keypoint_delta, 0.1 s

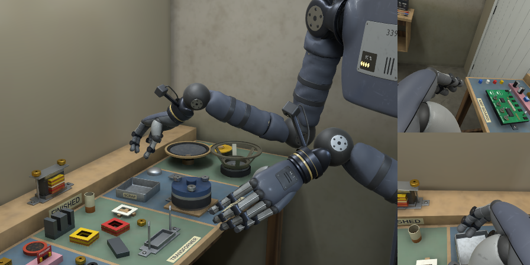R -155 513 1416, -40 87 -29, -61 -2 79, 44, tips 15 18 124, 24 76 125, 6 77 125, -10 40 66, -21 39 59. L 60 436 925, -75 60 29, 41 7 91, 96, tips 15 12 123, 21 -106 124, 4 -106 125, -13 -107 122, -28 -104 102. Camera 678, 0 31 95, 100 -1 0

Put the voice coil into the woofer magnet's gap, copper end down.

R445509474505510514515511532t500498500i500501500m500500500r500501500l500500500 L500500500
